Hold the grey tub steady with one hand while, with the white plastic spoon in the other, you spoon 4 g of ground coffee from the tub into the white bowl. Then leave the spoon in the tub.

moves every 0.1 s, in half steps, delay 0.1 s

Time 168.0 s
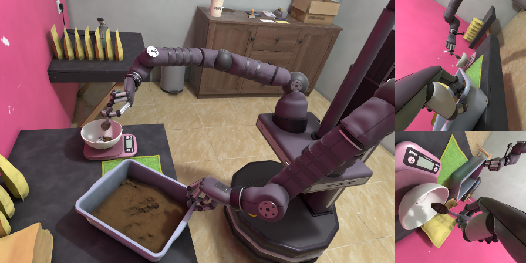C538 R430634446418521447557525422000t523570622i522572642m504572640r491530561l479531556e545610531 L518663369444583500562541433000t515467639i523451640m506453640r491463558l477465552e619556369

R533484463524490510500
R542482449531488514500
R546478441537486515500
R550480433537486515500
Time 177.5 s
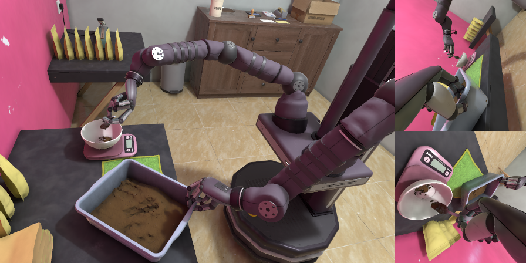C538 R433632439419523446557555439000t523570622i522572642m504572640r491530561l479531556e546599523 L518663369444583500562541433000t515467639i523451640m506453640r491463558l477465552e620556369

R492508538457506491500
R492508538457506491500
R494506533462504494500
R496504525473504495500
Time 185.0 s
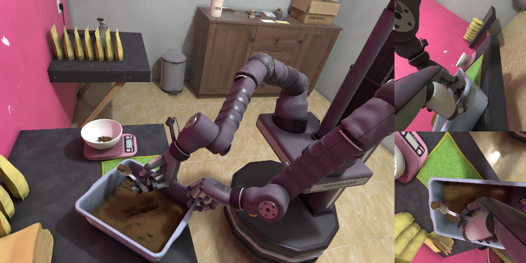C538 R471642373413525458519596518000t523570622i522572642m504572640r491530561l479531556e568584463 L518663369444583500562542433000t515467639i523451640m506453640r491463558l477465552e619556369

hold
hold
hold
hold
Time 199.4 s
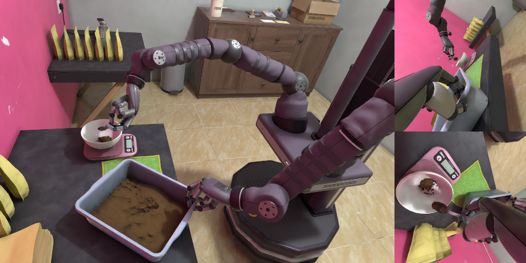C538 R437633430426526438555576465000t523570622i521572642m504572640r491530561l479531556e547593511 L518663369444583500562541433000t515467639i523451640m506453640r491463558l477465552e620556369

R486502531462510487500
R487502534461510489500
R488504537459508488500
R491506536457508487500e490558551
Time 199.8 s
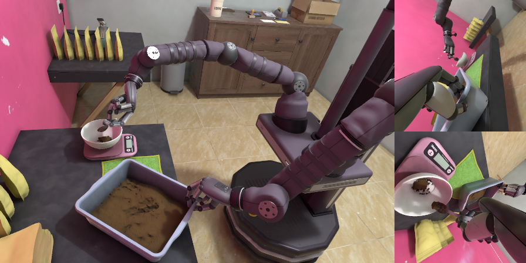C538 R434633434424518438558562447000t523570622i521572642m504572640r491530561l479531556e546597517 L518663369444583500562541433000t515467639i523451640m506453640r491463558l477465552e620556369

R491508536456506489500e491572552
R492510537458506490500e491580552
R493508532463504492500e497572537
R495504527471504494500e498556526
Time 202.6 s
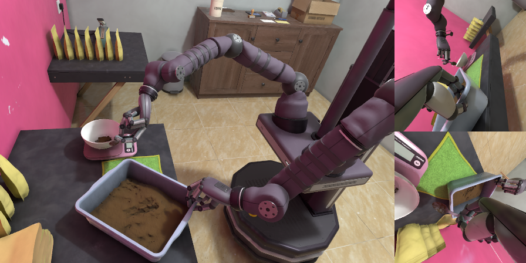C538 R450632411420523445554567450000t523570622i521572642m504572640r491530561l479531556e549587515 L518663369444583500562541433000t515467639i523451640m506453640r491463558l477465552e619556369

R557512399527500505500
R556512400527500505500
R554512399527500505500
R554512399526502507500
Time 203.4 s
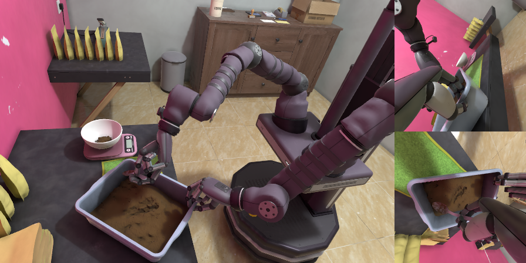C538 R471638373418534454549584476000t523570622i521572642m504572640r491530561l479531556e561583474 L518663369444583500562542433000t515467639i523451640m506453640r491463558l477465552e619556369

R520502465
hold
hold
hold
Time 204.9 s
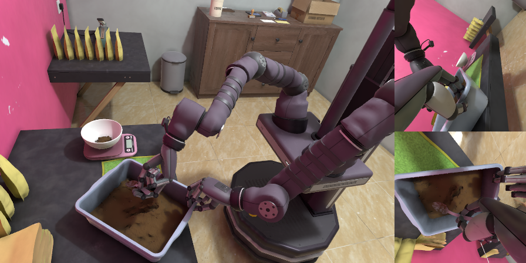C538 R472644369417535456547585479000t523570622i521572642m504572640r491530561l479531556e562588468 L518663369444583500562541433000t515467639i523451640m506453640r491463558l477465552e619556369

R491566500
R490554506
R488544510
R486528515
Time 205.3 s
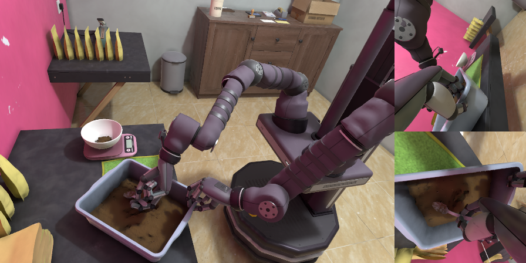C538 R470657368417535456547585478000t523570622i521572642m504572640r491530561l479531556e561595466 L518663369444583500562541433000t515467639i523451640m506453640r491463558l477465552e620556369

R487518516
R489508512
R493504510
hold
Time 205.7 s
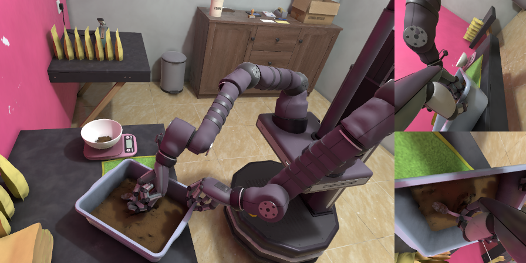C538 R467661370417535456547585479000t523570622i521572642m504572640r491530561l479531556e560597466 L518663369444583500562541433000t515467639i523451640m506453640r491463558l477465552e620556369

hold
hold
hold
hold
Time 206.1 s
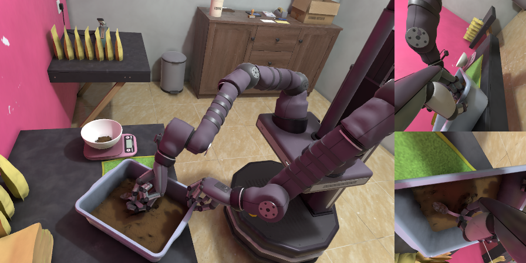C538 R467661371417535456547585479000t523570622i521572642m504572640r491530561l479531556e559597467 L518663369444583500562541433000t515467639i523451640m506453640r491463558l477465552e620556369

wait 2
Rt497483511i500509501m500507501
Ri499509501m500509502
Rt497482510i498510501m500509502
Rt497484506i499510500m500509501
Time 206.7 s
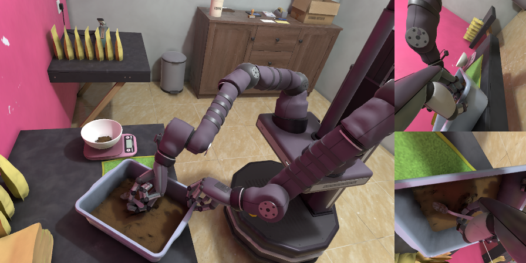C538 R467661371417535456547585479006t521558631i521579643m504578642r491530561l479531556e559597467 L518663369444583500562541433000t515467639i523451640m506453640r491463558l477465552e620556369

Rt497484505i500510500m500508501
Rt497484504i501510500m500508500
Rt498484503i501508499m500507499
Rt498484502i500507499m500507499
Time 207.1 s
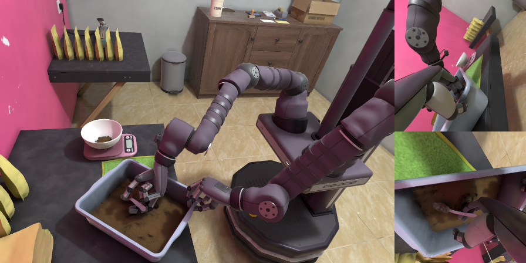C538 R467661371417535456547585479041t517536639i521593643m504590643r491530561l479531556e559597467 L518663369444583500562541433000t515467639i523451640m506453640r491463558l477465552e620556369

Rt498484501i500506498m500507499
Rt498486500i500507498m500507499
Rt498487500m500507499
Rt498489500m500505499
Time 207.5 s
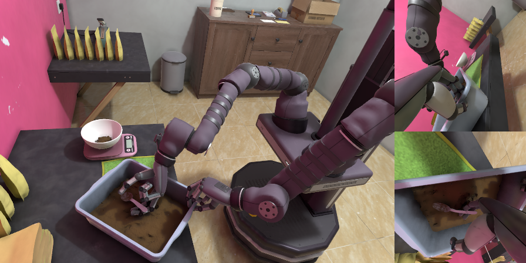C538 R467661371417535456547585479069t514517640i521602641m504599641r491530561l479531556e559597467 L518663369444583500562541433000t515467639i523451640m506453640r491463558l477465552e620556369

hold
hold
Rt500498500
hold
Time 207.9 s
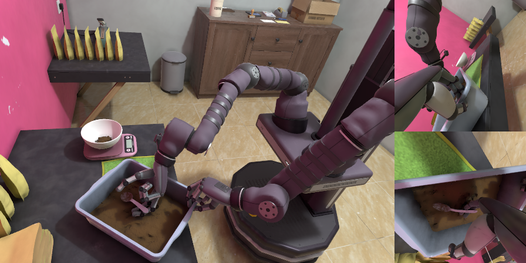C538 R467661371417535456547585479080t512508640i521603640m504603641r491530561l479531556e559597467 L518663369444583500562541433000t515467639i523451640m506453640r491463558l477465552e620556369

hold
hold
hold
hold
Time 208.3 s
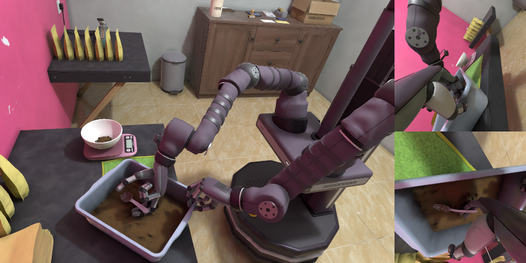C538 R467661371417535456547585479082t513507640i521603640m504603641r491530561l479531556e559597467 L518663369444583500562541433000t515467639i523451640m506453640r491463558l477465552e620556369

hold
hold
hold
hold
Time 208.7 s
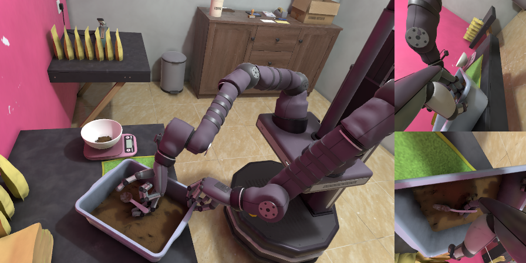C538 R467661371417535456547585479082t513507640i521603640m504603641r491530561l479531556e559597467 L518663369444583500562541433000t515467639i523451640m506453640r491463558l477465552e620556369

hold
hold
hold
hold
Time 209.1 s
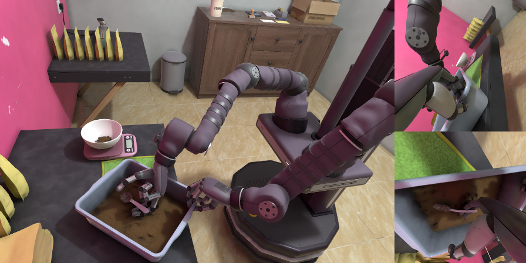C538 R467661371417535456547585479082t513507640i521603640m504603641r491530561l479531556e559597467 L518663369444583500562541433000t515467639i523451640m506453640r491463558l477465552e620556369

hold
hold
hold
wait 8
R506498496
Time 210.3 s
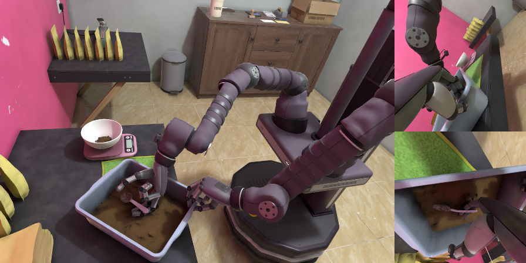C538 R467661371417535456547585479082t513507640i521603640m504603641r491530561l479531556e559597467 L518663369444583500562541433000t515467639i523451640m506453640r491463558l477465552e620556369

R514500489
R523502481
R532504474
R536504469
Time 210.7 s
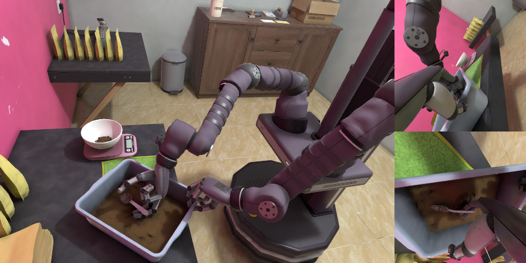C538 R469662368417535456547585478082t513507640i521603640m504603641r491530561l479531556e561597465 L518663369444583500562541433000t515467639i523451640m506453640r491463558l477465552e620556369

R536504469
R529502474
R523502481
R514500491
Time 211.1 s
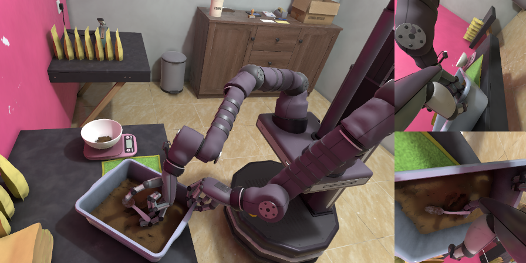C538 R475662363417535456547585478082t513507640i521603640m504603641r491530561l479531556e563597461 L518663369444583500562541433000t515467639i523451640m506453640r491463558l477465552e619556369

hold
hold
hold
hold
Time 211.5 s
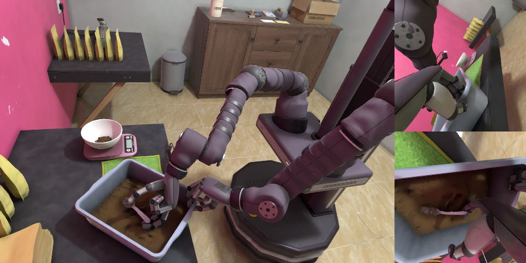C538 R476663362417535456547585478082t513507640i521603640m504603641r491530561l479531556e563597461 L518663369444583500562541433000t515467639i523451640m506453640r491463558l477465552e619556369

hold
hold
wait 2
R502498501
hold
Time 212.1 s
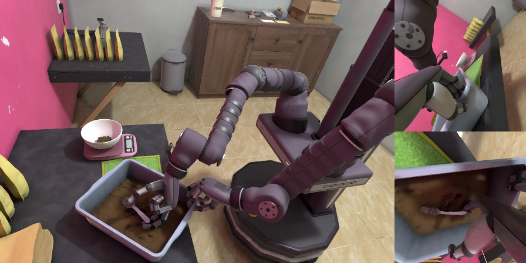C538 R476663362417535456547585478082t513507640i521603640m504603641r491530561l479531556e563597461 L518663369444583500562541433000t515467639i523451640m506453640r491463558l477465552e619556369

hold
hold
hold
hold
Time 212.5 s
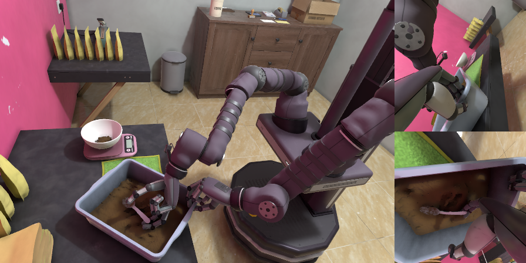C538 R476663362417535456547585478082t513507640i521603640m504603641r491530561l479531556e563597461 L518663369444583500562541433000t515467639i523451640m506453640r491463558l477465552e619556369

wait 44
R501498503500498500500
R504500500497494496500
R505500498494488495500
R510502494488478492500
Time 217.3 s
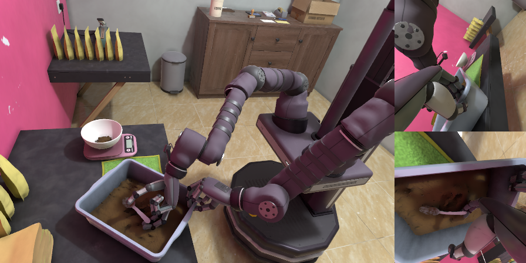C538 R477663361419536453550584479082t513507640i521603640m504603641r491530561l479531556e562597462 L518663369444583500562541433000t515467639i523451640m506453640r491463558l477465552e619556369

R510502489485472490500
R511500488481468488500
R511494488483470489500
R509474496488478492500
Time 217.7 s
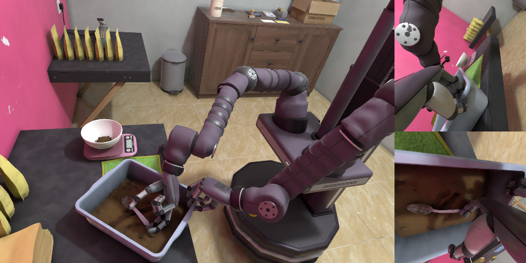C538 R479664358432536436559579481082t513507640i521603640m504603641r491530561l479531556e557603468 L518663369444583500562541433000t515467639i523451640m506453640r491463558l477465552e620556369

R507452499493488496500
R507432504
R508426506498502499500
R510422512500508500500
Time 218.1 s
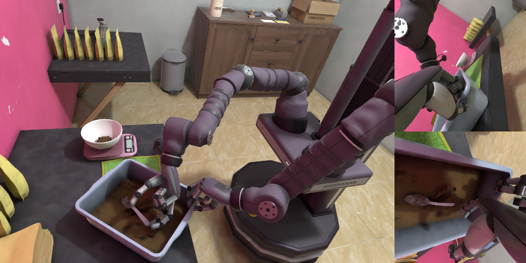C538 R480655357436535432561577482082t513507640i521603640m504603641r491530561l479531556e556601470 L518663369444583500562542433000t515467639i523451640m506453640r491463558l477465552e620556369

R512422520500514500500
R517420529500520500500
R520420535500522500500
R521430533500522500500
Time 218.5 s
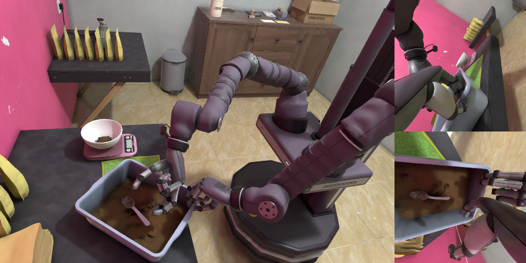C538 R482640362429535439559577475082t513507640i521603640m504603641r491530561l479531556e559586475 L518663369444583500562542433000t515467639i523451640m506453640r491463558l477465552e619556369

R515446528500518500500
R510468516
R504484509
R502496505500502500500
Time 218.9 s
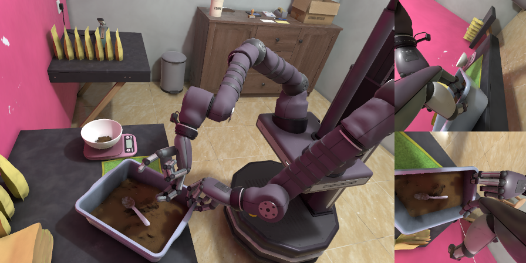C538 R484633366424535445556577471082t513507640i521603640m504603641r491530561l479531556e562578478 L518663369444583500562542433000t515467639i523451640m506453640r491463558l477465552e619556369

R501498503
hold
hold
hold
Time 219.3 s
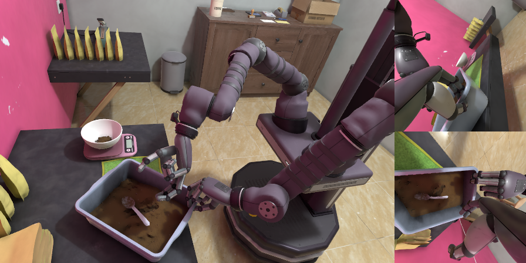C538 R484633366424535446556577470082t513507640i521603640m504603641r491530561l479531556e562578478 L518663369444583500562541433000t515467639i523451640m506453640r491463558l477465552e619556369

hold
hold
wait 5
R504488518
R506476537
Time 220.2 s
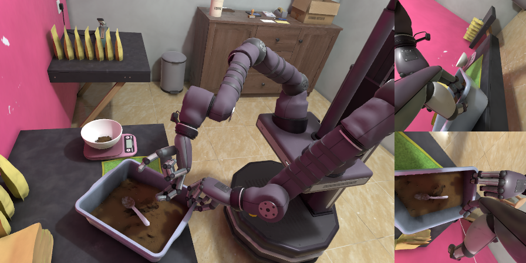C538 R484633366424535446556577470082t513507640i521603640m504603641r491530561l479531556e562577478 L518663369444583500562541433000t515467639i523451640m506453640r491463558l477465552e619556369

R507460564
R509452583
R516452596500502500500 L498498499
R521458603500504500500 L494498495
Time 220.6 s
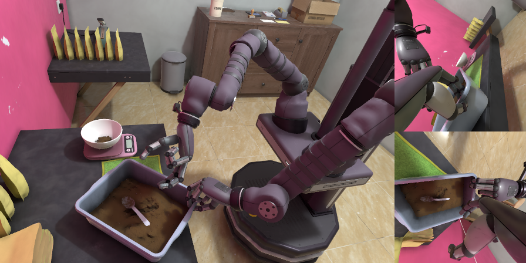C538 R485628375424534446556577470082t513507640i521603640m504603641r491530561l479531556e563571487 L518663369444583500562542433000t515467639i523451640m506453640r491463558l477465552e619556369

R529470609501508498500 L488498489
R534480614501510498500 L485496486
R537486616500510500500 L484496483
R539486617500510500500 L482496482
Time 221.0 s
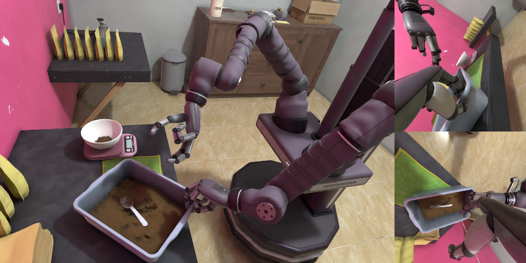C538 R490621397421535449555577468082t513507640i521603640m504603641r491530561l479531556e572556506 L515663367444583500562541433000t514467639i523451640m506453640r491463558l477465552e618558368

R539486617500512500500 L482498482
R538486614501510498500 L481498484
R533490598501510498500 L485498486
R524492575 L489496490
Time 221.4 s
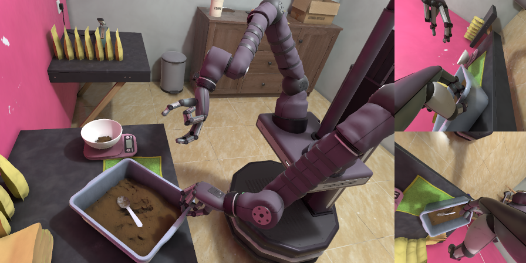C538 R496619418418535454553577464082t513507640i521603640m504603641r491530561l479531556e584547520 L512663364445583500562541433000t514466639i523451640m506453640r491463558l477465552e616560367

R515494541500504500500 L494496495
Lt499486496i499508497m499506497
R503498504 L500498500
hold
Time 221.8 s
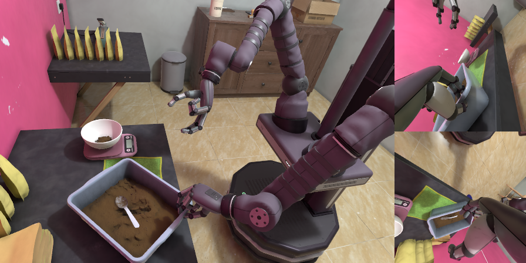C538 R498619425417535456552577463082t513507640i521603640m504603641r491530561l479531556e587545523 L511663363445583500562541433000t514467639i523452640m506452640r491463558l477465552e615560367

hold
hold
hold
hold
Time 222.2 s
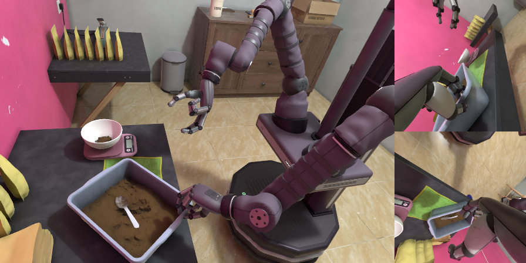C538 R498619425417535456552577463082t513507640i521603640m504603641r491530561l479531556e587545523 L511664362444583500562541433000t514467639i524452640m506453640r491463558l477465552e615560367

hold
hold
Lt500490497i499504498m500504498
Lt500498500i500501500m500501500
Lt500502500i500498500m500498500
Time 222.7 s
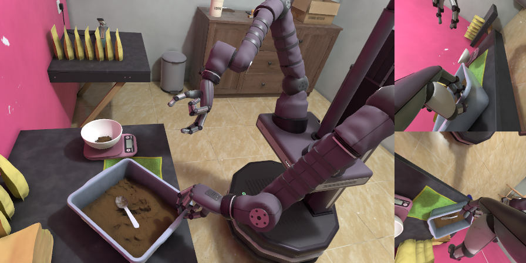C538 R498619425417535456552577463082t513507640i521603640m504603641r491530561l479531556e587545523 L511663362444583500562541433000t514467639i524452640m506452640r491463558l477465552e615560367

Lt499503500i500497500m500496500
Lt500506500i501492500m500491500r500501501l500501501
Lt500520500i500480500m500480500r500502506l501502505
Lt501531499i501473500m500473500r500504508l501503507
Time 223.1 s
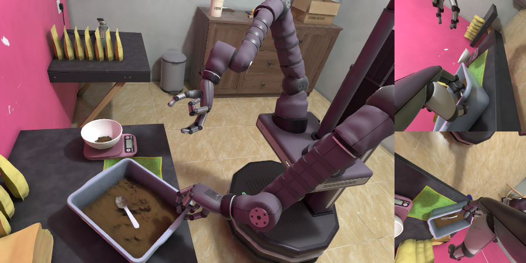C538 R498619425417535456552577463082t513507640i521603640m504603641r491530561l479531556e587545523 L511663362445583500562541433014t514473639i525445640m506445640r491464558l477465553e615560367

Lt501520500i499480500r500503508l501502507
Lt501507500r500502506l500501505
Lt500498500
Lm501499500r500500502
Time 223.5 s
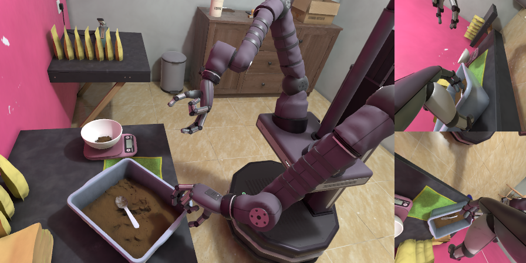C538 R498619425417535456552577463082t513507640i521603640m504603641r491530561l479531556e587545523 L511663362445583500562541433060t515496639i524421640m506421640r491468569l478468562e615560367

Ll500500501
Lr500500501
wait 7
L502494501
L502484501
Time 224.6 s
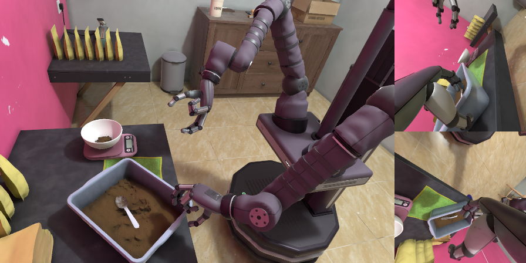C538 R498619425417535456552577463082t513507640i521603640m504603641r491530561l479531556e587545523 L511663362445583500562541433060t515496639i524421640m507420640r491468570l478468563e615560367

L502472501
L502454501
L504440500
L511430492
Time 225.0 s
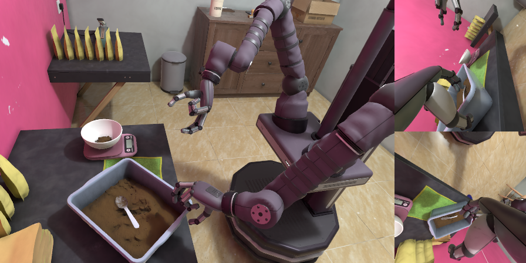C538 R498619425417535456552577463082t513507640i521603640m504603641r491530561l479531556e587545523 L511658362445583500562541433060t515496639i524421640m507420640r491468570l478468563e619557368

L518426482
L530422468
L541418456
L550414447
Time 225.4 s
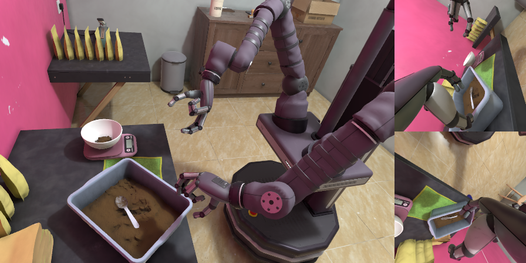C538 R498619425417535456552577463082t513507640i521603640m504603641r491530561l479531556e587545523 L514647359445583500562541433060t515496639i524421640m507420640r491468570l478468563e625553370

L552414448
L544426453
L533446467
L518470482
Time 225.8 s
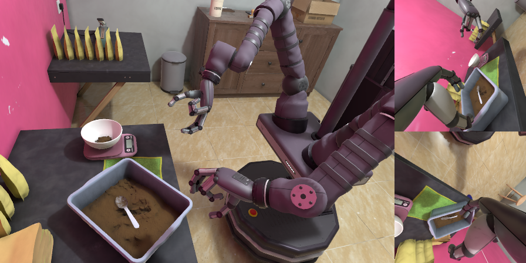C538 R499619425417535456552577463082t513507640i521603640m504603641r491530561l479531556e587545523 L522632350444583500562541433060t515496639i524421640m507420640r491468570l478468563e635548372

hold
hold
hold
hold
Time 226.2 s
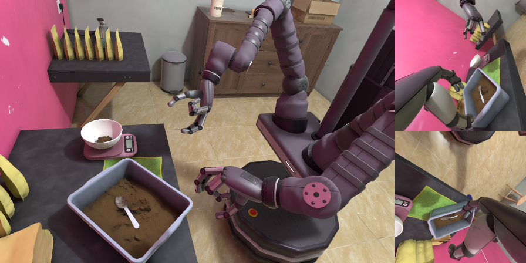C538 R498619425417535456552577463082t513507640i521603640m504603641r491530561l479531556e587545523 L524628348445583500562541433060t515496639i524421640m507420640r491468570l478468563e637547373

hold
hold
hold
hold
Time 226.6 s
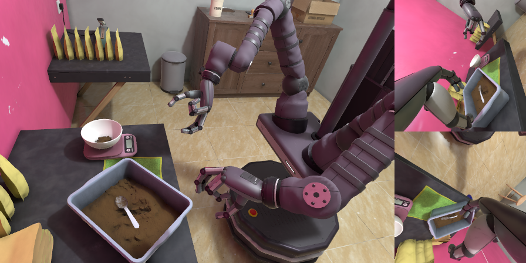C538 R498619425417535456552577463082t513507640i521603640m504603641r491530561l479531556e587545523 L524628348445583500562541433060t515496639i524421640m507420640r491468570l478468563e637547373

hold
hold
hold
hold
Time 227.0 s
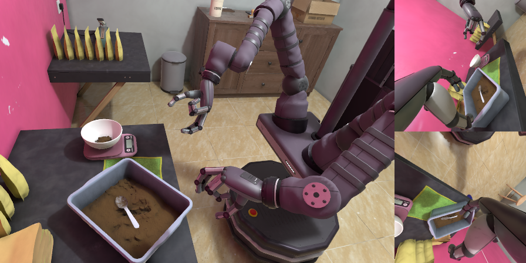C538 R498619425417535456552577463082t513507640i521603640m504603641r491530561l479531556e587545523 L524628348445583500562541433060t515496639i524421640m507420640r491468570l478468563e637547373

done
